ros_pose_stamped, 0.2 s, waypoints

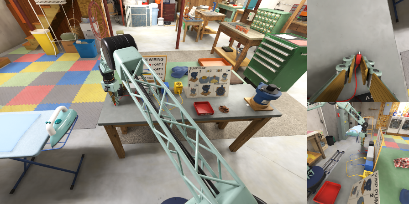R 903 509 26, 0 0 -100, 41 91 0, 18. Camera 62 205 824, 72 -4 -69, -6 -100 0
pose: {position: {x: 0.9033, y: 0.5091, z: 0.0262}, orientation: {x: -0.210, y: -0.978, z: 0.000, w: 0.001}}
gripper: {position: 0.0183}

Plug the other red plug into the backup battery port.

pose: {position: {x: 0.9033, y: 0.5091, z: 0.0265}, orientation: {x: -0.210, y: -0.978, z: 0.000, w: 0.001}}
gripper: {position: 0.0000}
